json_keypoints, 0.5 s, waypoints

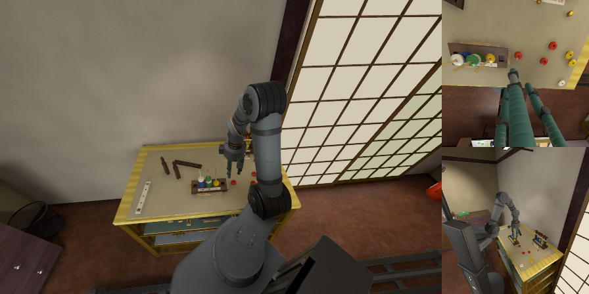R 348 -264 185, 1 0 -100, 22 -98 0, 48. Base. Camera 2 115 867, 54 -46 -70, -65 -76 0
{"arm": {"points": [347.6, -263.3, 305.4, 340.9, -230.5, 185.3, 355.7, -296.6, 185.5]}, "base": [0.0, 0.0, 0.000]}

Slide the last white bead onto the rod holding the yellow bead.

{"arm": {"points": [199.2, -377.6, 230.5, 192.3, -345.0, 110.4, 207.1, -411.2, 110.7]}}
